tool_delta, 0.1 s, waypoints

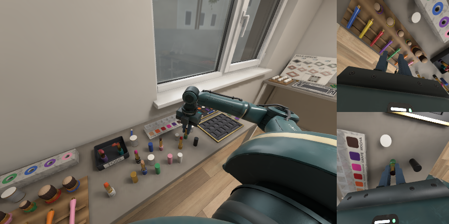R 94 417 423, 0 100 1, 82 1 -57, 14. L -447 308 47, 0 100 1, 44 -1 90, 30. Base. Camera 470, 0 57 82, 100 0 0

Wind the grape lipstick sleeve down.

R499500508500500555487 L500501500500500499500 B500500500
